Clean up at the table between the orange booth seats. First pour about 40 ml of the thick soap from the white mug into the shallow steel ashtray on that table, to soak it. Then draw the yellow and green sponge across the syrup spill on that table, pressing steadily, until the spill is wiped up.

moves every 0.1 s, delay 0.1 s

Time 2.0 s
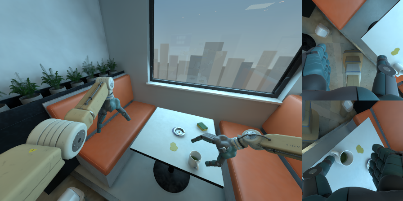C529 R582648350439573532477446581119t500426680i543571684m514571684r486571684l457571684e640552263 L437613381500600500593500536157t500597680i543407683m514407683r486407683l457407683e435556298

R501505487493525512500
R501504486493526512500
R501504486494526511500
R500505485496526509500
R500503486497523508500
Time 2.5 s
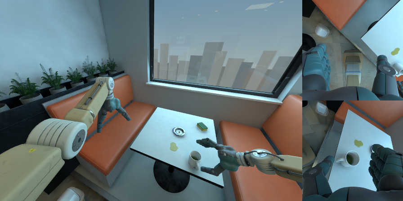C529 R583652345445565553530457585119t500426680i543571684m514571684r486571684l457571684e642555251 L437613381500600500593500536157t500597680i543407683m514407683r486407683l457407683e435556298

R501501487499520507500
R502500489500518507500
R502499491500513506500
R501497494500506503500
R501497497
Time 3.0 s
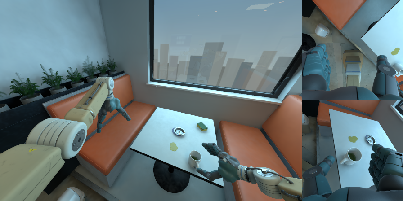C529 R583654340457560568561464570119t500426680i543571684m514571684r486571684l457571684e640562237 L437612381500600500593500536157t500597680i543407683m514407683r486407683l457407683e435556298

hold
hold
hold
hold
R501496496500502501500
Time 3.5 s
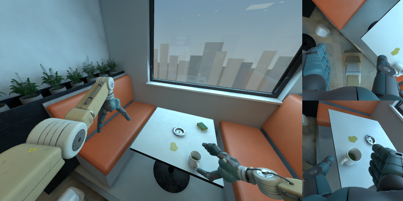C529 R583655340457560568561464570119t500426680i543571684m514571684r486571684l457571684e640563237 L437613381500600500593500536157t500597680i543407683m514407683r486407683l457407683e435556298

R501496495499505502500
R501496493499509505500
R500497492498514507500
R499497490498519510500
R500497489498521512500
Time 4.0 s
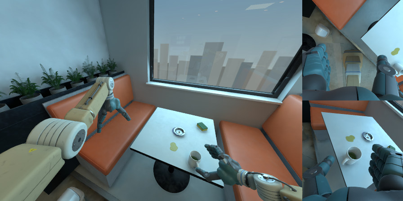C529 R583654338464558573576472559119t500426680i543571684m514571684r486571684l457571684e639565232 L437613381500600500593500536157t500597680i543407683m514407683r486407683l457407683e435556298

R500497489497522513500
R499497490496522513500
R499497492496519511500
R499497493497516509500 L500498497
R499498495498511506500
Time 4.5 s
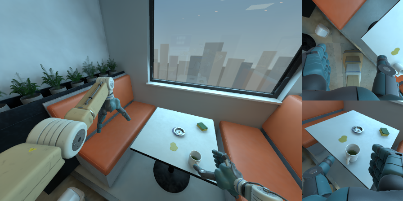C529 R583654334482557581597494525119t500426680i543571684m514571684r486571684l457571684e632575218 L437613381500600500593500536157t500597680i543407683m514407683r486407683l457407683e435556299

R500498496499507504500
hold
hold
hold
hold
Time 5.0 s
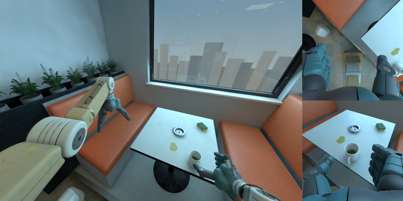C529 R583654333487557581599500516119t500426680i543571684m514571684r486571684l457571684e629579215 L438612382500600500593500536157t500597680i543407683m514407683r486407683l457407683e436555299

hold
R499497497
R499496497
hold
hold
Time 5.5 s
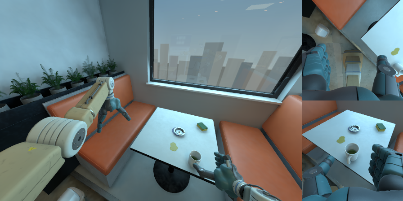C529 R583653333487557581599500517119t500426680i543571684m514571684r486571684l457571684e630578215 L438612382500600500593500536157t500597680i543407683m514407683r486407683l457407683e435555299

R499502501t500502500i500499500m500499500r500499500l500499500
R498506505t500508500i500493500m500493500r500493500l500493500
R497512509t500512500i500488500m500488500r500488500l500488500
R496517513499500500500t500507500i500497500m500497500r500497500l500497500
R495523518t500507501i500498500m500498500r500498500l500498500
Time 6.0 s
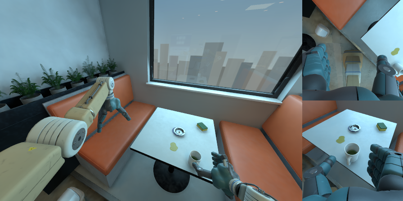C529 R582658336487557581599500516105t500433680i543563684m514563684r486563684l457563684e626584215 L438612382500600500593500536157t500597680i543407683m514407683r486407683l457407683e435555299

R494527522t500502500i500498500m500498500r500498500l500498500
R494526522t500504500i500495500m500495500r500495500l500495500
R494523522
R495520520499500500500t500506500i500498500m500498500r500498500l500498500
R496516518t500515500i500495500m500495500r500495500l500495500
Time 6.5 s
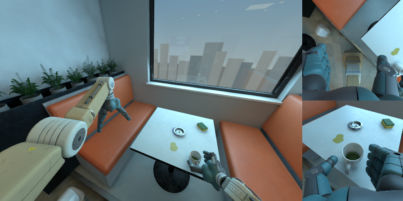C529 R579672349487557581599500516097t500437680i543560684m514560684r486560684l457560684e615603220 L438612382500600500593500536157t500597680i543407683m514407683r486407683l457407683e436555298

R497511514t500503500i500499500m500499500r500499500l500499500
R497507510t500497500
R498504506
R499501503
hold
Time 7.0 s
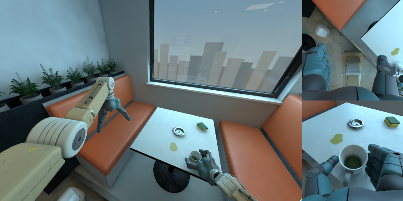C529 R578678356487558581599500516092t500440680i543558684m514558684r486558684l457558684e610610227 L438612381500600500593500536157t500597680i543407683m514407683r486407683l457407683e436555298

R500498499
hold
hold
R500498499t500503500i500497500m500497500r500497500l500497500
R501498499t500508500i500492500m500492500r500492500l500492500
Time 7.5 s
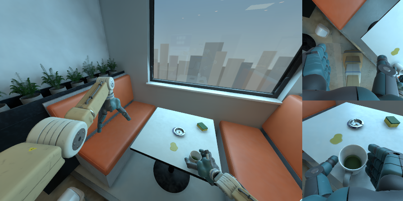C529 R579678356487558581599500516093t500439680i543558684m514558684r486558684l457558684e610610227 L438612381500600500593500536157t500597680i543407683m514407683r486407683l457407683e436555298

R502498499t500512500i500488500m500488500r500488500l500488500
R502498498t500512500i500488500m500488500r500488500l500488500
Rt500512500i500489500m500489500r500489500l500489500
Rt500503500i500501500m500501500r500501500l500501500
Rt500511498i500499499m500500499r500500499l500499499
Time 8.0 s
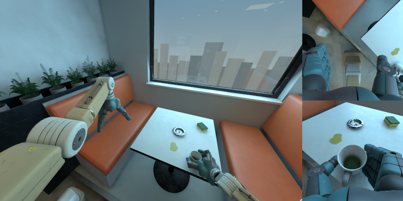C529 R579678356487558581599500516073t500447681i543546684m514546684r486546684l457546684e610610227 L438612381500600500593500536157t500597680i543407683m514407683r486407683l457407683e436555298

Rt500520497i500496499m500496499r500496499l500496499
Rt500521497i500494499m500494499r500493499l500494499
Rt500522496i500489499m500489499r500488499l500489499
Rm500488499
hold
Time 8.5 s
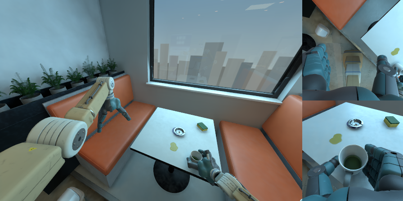C529 R579678356487558581599500516071t500451680i543547684m514547684r486547684l457547684e610610227 L438612381500600500593500536157t500597680i543407683m514407683r486407683l457407683e436555298

R500498499
hold
hold
R500496499
R500493499
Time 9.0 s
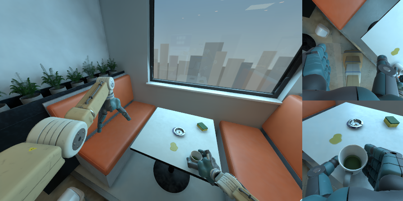C529 R580678356487558581599500516071t500450680i543547684m514547684r486547684l457547684e610610227 L438612381500600500593500536157t500597680i543407683m514407683r486407683l457407683e436555298

R499488501
R498484504500499498500 L499498495
R499483510499498496500
R500481518498498494500
R500482527497497491500
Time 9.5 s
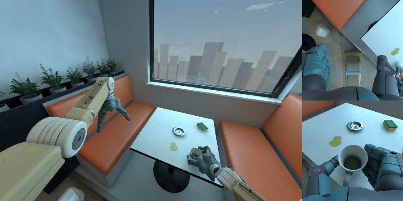C529 R580672360488559580598496518071t500450680i543547684m514547684r486547684l457547684e614608230 L438612381500600500593500536157t500597680i543407683m514407683r486407683l457407683e436555298

R501484534497496488500
R501487541496495486500
R501490544496494485500
R501490546496494484500
R501492546495494483500
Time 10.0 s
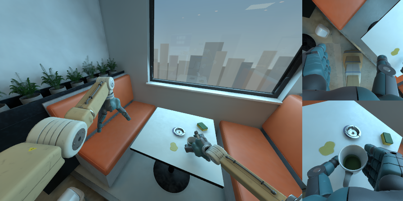C529 R581667381497567574593474527071t500450680i543547684m514547684r486547684l457547684e614609252 L438612381500600500593500536157t500597680i543407683m514407683r486407683l457407683e435555298

R501493546495495483500
R500495546496495484500
R500497545496494484500
R501499545496494484500
R501499543496495484500
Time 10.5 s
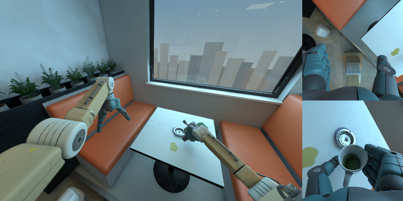C529 R583666407511573568577451541071t500450680i543547684m514547684r486547684l457546684e601613279 L438612381500600500593500536157t500597680i543407683m514407683r486407683l457407683e435556297

R501500540497496485500
R500500533498496488500
R499500525498497490500
R500498515499498493500
R499497508500499496500
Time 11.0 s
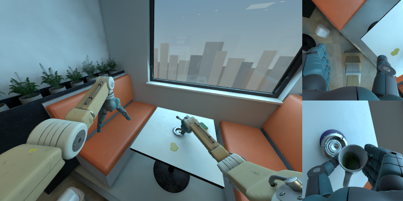C530 R584668426522574564561439550071t500450680i543546684m514546684r486547684l457546684e584610300 L438612381500600500593500536157t500597680i543407683m514407683r486407683l457407683e436556297

R500497502
R499497499500500499500
hold
hold
hold
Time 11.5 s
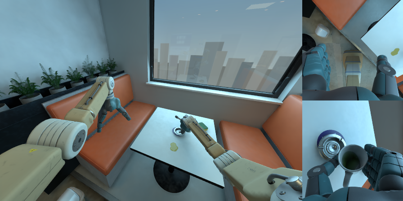C529 R584668428524574563559437551071t500450680i543546684m514546684r486547684l457546684e581609303 L438612381500600500593500536157t500597680i543407683m514407683r486407683l457407683e436556297

hold
R501496498
hold
hold
R499496497
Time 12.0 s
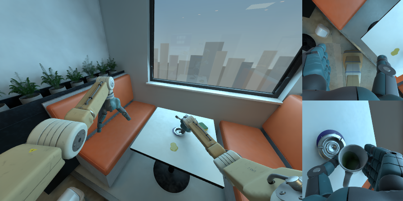C529 R585668428524574563559437550071t500450680i543546684m514546684r486547684l457546684e582609303 L438612381500600500593500536157t500597680i543407683m514407683r486407683l457407683e436556297

hold
hold
R500497498500500498500
R500498499500500496500
R498500499499500493500
